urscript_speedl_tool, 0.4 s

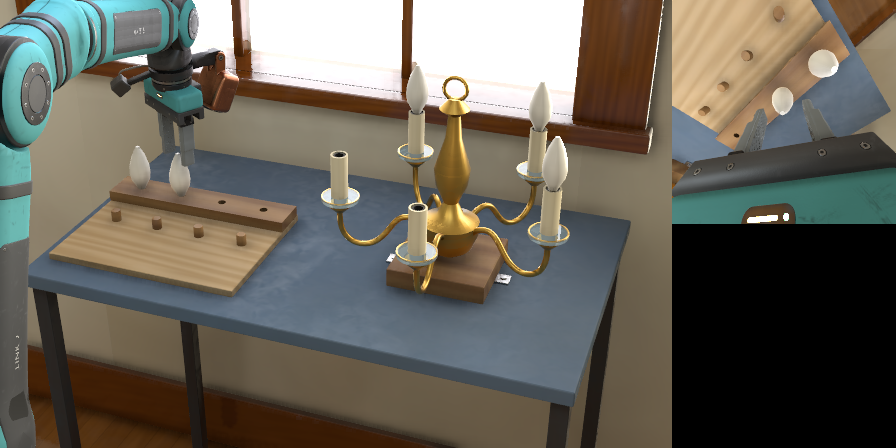R -271 803 1666, 0 100 0, -61 -1 79, 51. Base. Camera 912, -1 49 87, 100 1 0

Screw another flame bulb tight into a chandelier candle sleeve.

speedl(in_tool([0.001, -0.001, 0.092, 0.00, 0.00, 0.00]), a=5)
rq_move(138)
set_base([0.000, 0.000, 0.000])
